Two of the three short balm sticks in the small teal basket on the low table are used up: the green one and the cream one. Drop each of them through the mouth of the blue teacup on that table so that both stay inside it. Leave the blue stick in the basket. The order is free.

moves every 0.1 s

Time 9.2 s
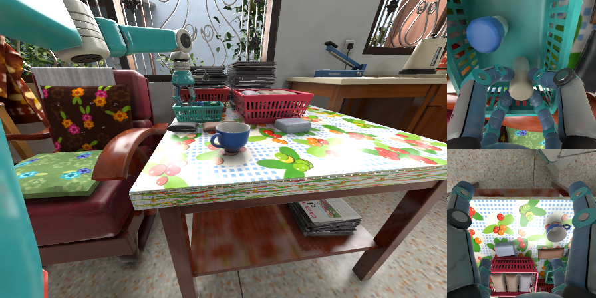C526 R549461295500600500422500562126t500427623i572500623m500572623r428500623e591422237 L461525406500600500578500438026t500520623i520500623m500480623r480500623e422480346

Lt500495500i495500500m500505500r505500500
Lt500498499i497500499m500503499r503500499
Lt500494497i491500496m500510495r509500496
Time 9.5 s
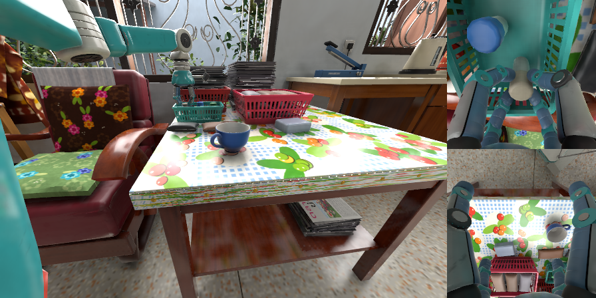C526 R549461295500600500422500562126t500427623i572500623m500572623r428500623e591422237 L461525406500600500578500438024t500518624i519500624m500481624r481500624e422480346

Lt500490494i485500492m500516491r515500492
Lt500489494i484500491m500517491r516500491
hold
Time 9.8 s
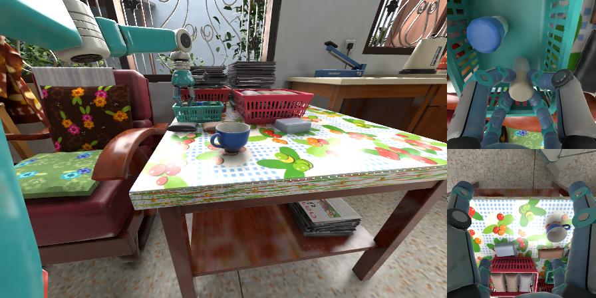C526 R549461295500600500422500562126t500427623i572500623m500572623r428500623e591422237 L461525406500600500578500438022t500517623i518500623m500482623r483500623e422480346

Li485500492r515500492
hold
hold
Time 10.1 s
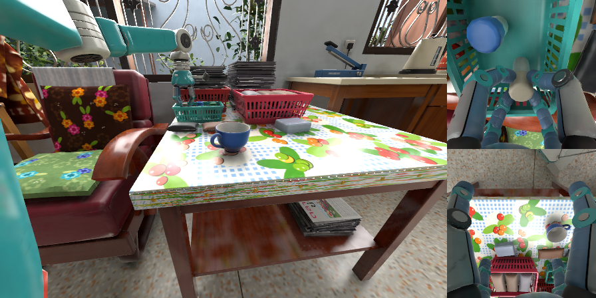C526 R549461295500600500422500562126t500427623i572500623m500572623r428500623e591422237 L461525406500600500578500438022t500517623i518500622m500482623r483500623e422480346

L500490500
L500480500
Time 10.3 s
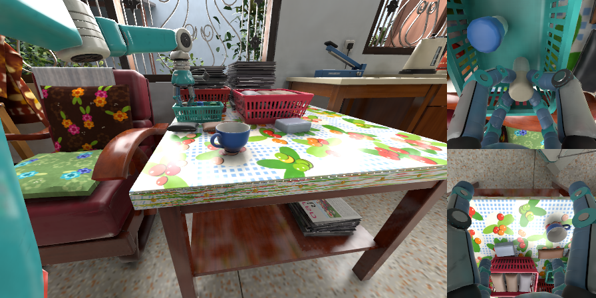C526 R549461295500600500422500562126t500427623i572500623m500572623r428500623e591422237 L461524406500600500578500438022t500517623i518500622m500482623r483500623e422479346

L500467500500500499500
L501458498
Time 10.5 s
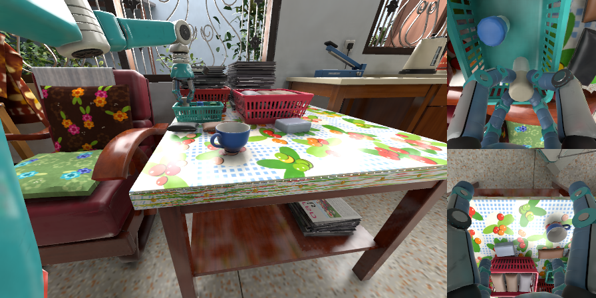C526 R549461295500600500422500562126t500427623i572500623m500572623r428500623e591422237 L461517407500600500578500438022t500517623i518500622m500482623r483500623e422476346

L505454492
L511457483e498481500
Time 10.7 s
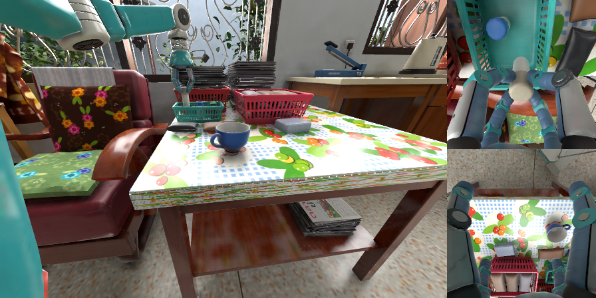C526 R549461295500600500422500562126t500427623i572500623m500572623r428500623e591422237 L462507405500600500578500438022t500517623i518500622m500482623r483500622e423473346

L519470472e492482498
L525484463e488485496
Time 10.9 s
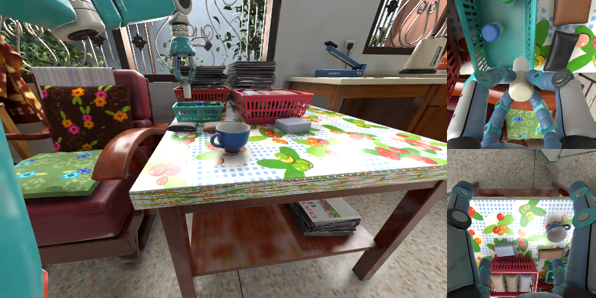C526 R549461295500600500422500562126t500427623i572500623m500572623r428500623e591422237 L466500399500600500578500438022t500517623i518500622m500482623r483500622e421468346

L527493459e491490497
L528496457e495496498
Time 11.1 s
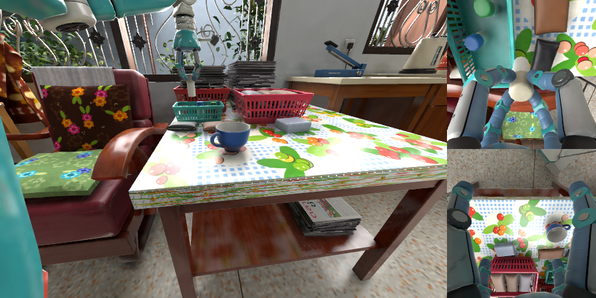C526 R549461295500600500422500562126t500427623i572500623m500572623r428500623e591421237 L472499390500600501578500438022t500517623i518500622m500482623r483500622e418466345

L528498457e498500499
L528499458
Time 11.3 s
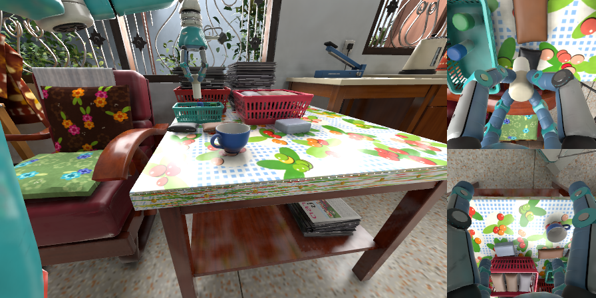C526 R549462295500600500422500562126t500427623i572500623m500572623r428500623e591422237 L478500381500600501578500438022t500517623i518500622m500482623r483500622e418466345

L529498458499500500500e506498502
L529497457e510494503
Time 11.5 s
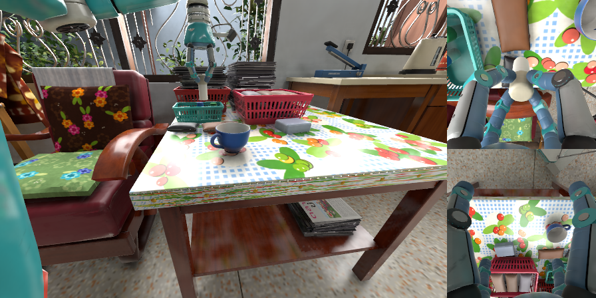C526 R549462295500600500422500562126t500427623i572500623m500572623r428500623e591422237 L484499371500600500578500438022t500517623i518500622m500482623r483500622e419466345

L528497457e513497504
L528499458e517500505
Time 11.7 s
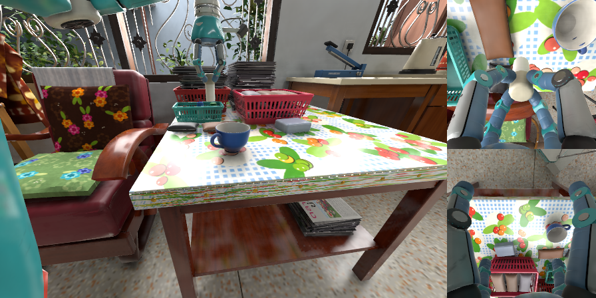C526 R549461295500600500422500562126t500427623i572500623m500572623r428500623e591422237 L490499362500600501578500438022t500517623i518500622m500482623r483500622e422464346

L527502459e519498505
L524504462e519496504
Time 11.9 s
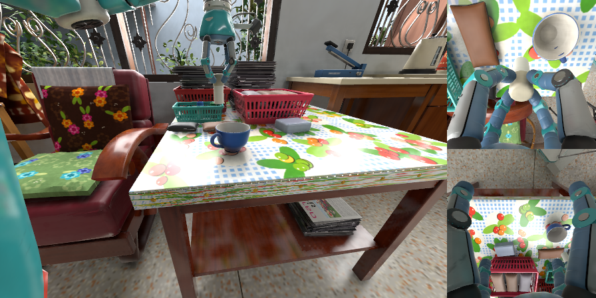C526 R549461295500600500422500562126t500427623i572500623m500572623r428500623e591421237 L497499353500600500578500438022t500517623i518500622m500482623r483500622e426464347

L520507469
L516507475
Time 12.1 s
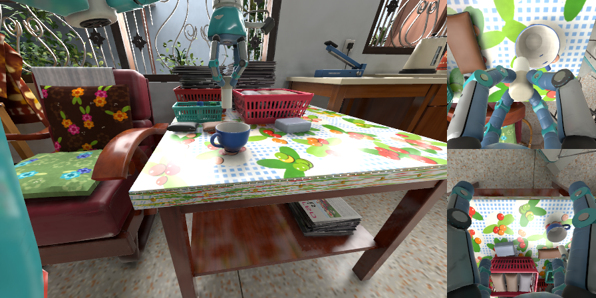C526 R549461295500600500422500562126t500427623i572500623m500572623r428500623e591422237 L501502346500600500578500438022t500517623i518500622m500482623r483500622e430464348

L511507483
L507504489
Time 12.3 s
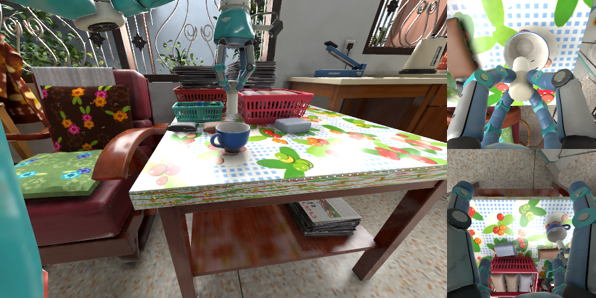C526 R549461295500600500422500562126t500427623i572500623m500572623r428500623e591422237 L504503342500600500578500438022t500517623i518500622m500482623r483500622e433465348

L503501494
hold
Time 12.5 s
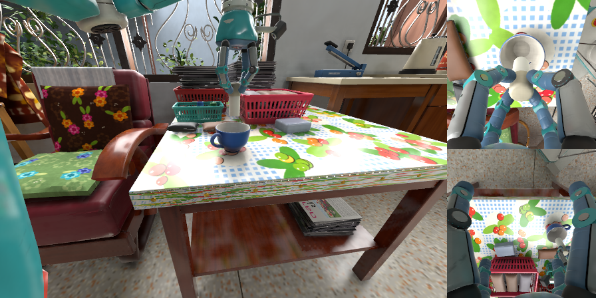C526 R549461295500600500422500562126t500427623i572500623m500572623r428500623e591422237 L505504340500600500579500438022t500517623i518500622m500482623r483500622e434466349

hold
hold
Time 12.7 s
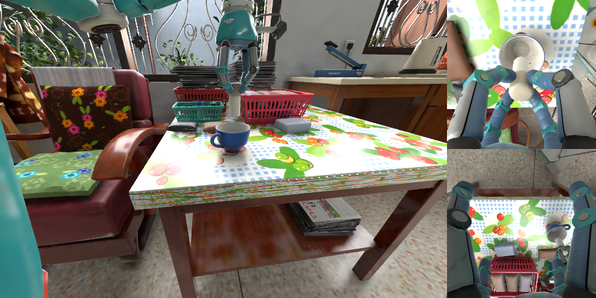C526 R549461295500600500422500562126t500427623i572500623m500572623r428500623e591422237 L505504340500600500578500438022t500517623i518500622m500482623r483500622e434466349

L499506502
L498513503500500501500
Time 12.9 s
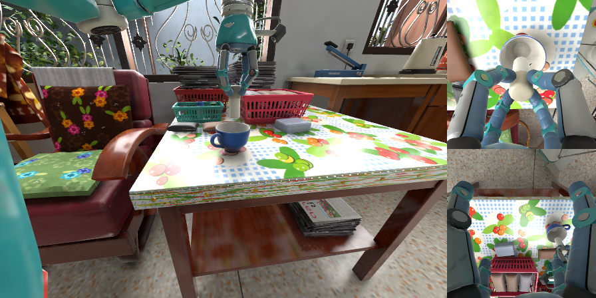C526 R549461295500600500422500562126t500427623i572500623m500572623r428500623e591422237 L505506341500600500578500438022t500517623i518500622m500482623r483500622e434466349

L497519504
L498522504501500501500
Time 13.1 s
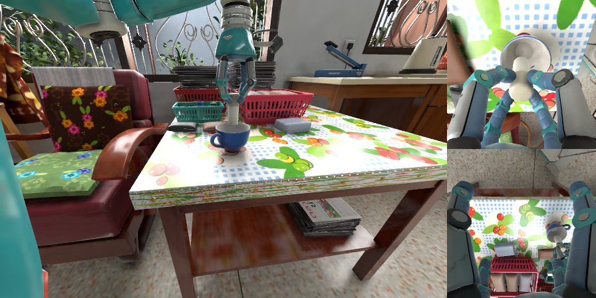C526 R549461295500600500422500562126t500427623i572500623m500572623r428500623e591422237 L504511342499600500578501438022t500517623i518500622m500482623r483500622e434468349

L498522502
L499521500
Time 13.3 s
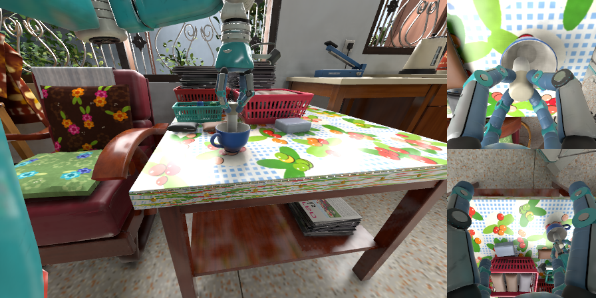C526 R549461295500600500422500562126t500427623i572500623m500572623r428500623e591422237 L504516343499600501578502438022t500517623i518500622m500482623r483500622e433471349

L500518499
L499515499
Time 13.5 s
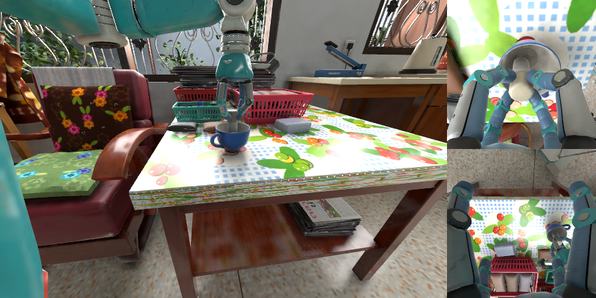C526 R549461295500600500422500562126t500427623i572500623m500572623r428500623e591422237 L504520343499600501578502438022t500517623i518500622m500482623r483500622e433473348

L499511499
L499506499
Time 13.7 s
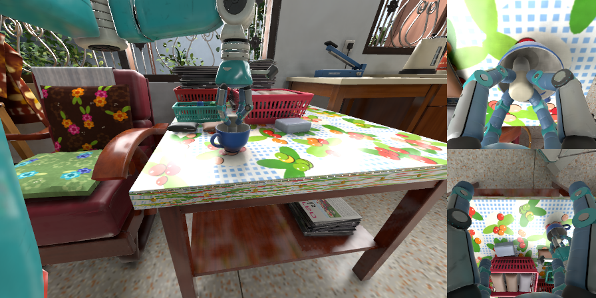C526 R549461295500600500422500562126t500427623i572500623m500572623r428500623e591422237 L504523342499600501578501438022t500517623i518500622m500482623r483500622e433474348

L500502500
hold
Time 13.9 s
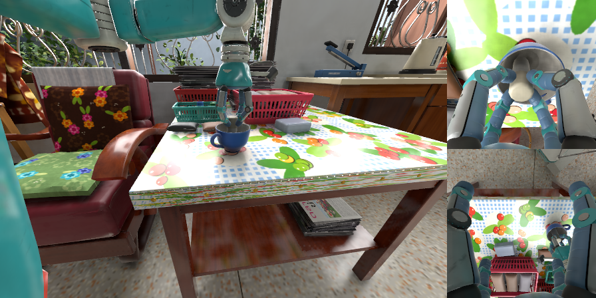C526 R549461295500600500422500562126t500427623i572500623m500572623r428500623e591422237 L504523343499600501578502438022t500517623i518500622m500482623r483500622e433475348

hold
L499498499
Lt500492497i489500495m500512495r512500495
Lt500497499i496500499m500504499r504500499
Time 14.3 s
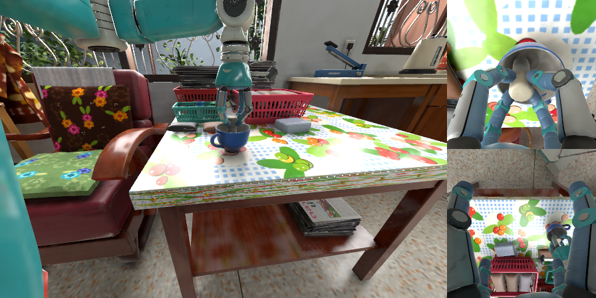C526 R549461295500600500422500562126t500427623i572500623m500572623r428500623e591422237 L504523343499600501578502438022t500518623i518500623m500482623r482500623e433475348

Lt500501500i501500500m500499500r499500500
Lt500502500i502500500m500498500r498500500
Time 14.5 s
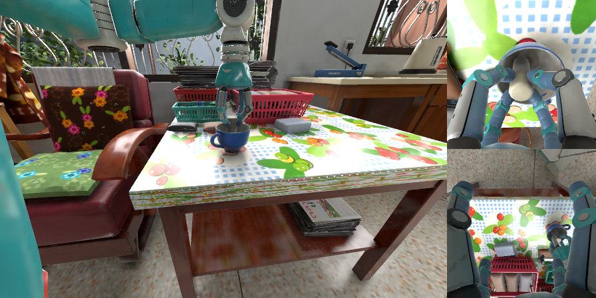C526 R549461295500600500422500562126t500427623i572500623m500572623r428500623e591422237 L504523343499600501578502438025t500519623i519500623m500481623r481500623e433475348

Lt500503499i503500499m500497499r497500499
Lt500504500i504500500m500496500r496500500
